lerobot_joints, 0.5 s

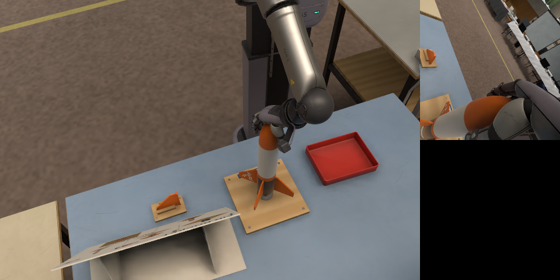R joints 130 8 8 73 -27 -93 159, 488 -233 1060, 0 0 -100, -86 -51 0, 61, tips 13 2 105, 18 76 105, 3 76 105, -10 76 102. Torso joints 833. Base. Camera 994 -426 1780, -60 6 -80, 21 97 -8
{"j1.pos": 130.4, "j2.pos": 7.6, "j3.pos": 7.6, "j4.pos": 72.7, "j5.pos": -27.4, "j6.pos": -92.9, "j7.pos": 158.6, "grip.pos": 76, "thumb_x.pos": 12.9, "thumb_y.pos": 2.1, "thumb_z.pos": 104.8, "index_x.pos": 17.6, "index_y.pos": 75.6, "index_z.pos": 105.3, "middle_x.pos": 3.5, "middle_y.pos": 75.8, "middle_z.pos": 105.2, "ring_x.pos": -10.4, "ring_y.pos": 75.9, "ring_z.pos": 102.1, "t1.pos": 833.3, "forward.pos": 0.0, "left.pos": 0.0, "turn_left.pos": 0.0}

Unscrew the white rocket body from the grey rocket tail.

{"j1.pos": 130.4, "j2.pos": 7.6, "j3.pos": 7.6, "j4.pos": 72.7, "j5.pos": -27.4, "j6.pos": -92.9, "j7.pos": 158.5, "grip.pos": 59, "thumb_x.pos": 12.9, "thumb_y.pos": 7.2, "thumb_z.pos": 104.8, "index_x.pos": 17.6, "index_y.pos": 66.4, "index_z.pos": 105.3, "middle_x.pos": 3.5, "middle_y.pos": 66.6, "middle_z.pos": 105.2, "ring_x.pos": -10.3, "ring_y.pos": 66.7, "ring_z.pos": 102.2, "t1.pos": 833.3, "forward.pos": 0.0, "left.pos": -0.2, "turn_left.pos": 0.0}
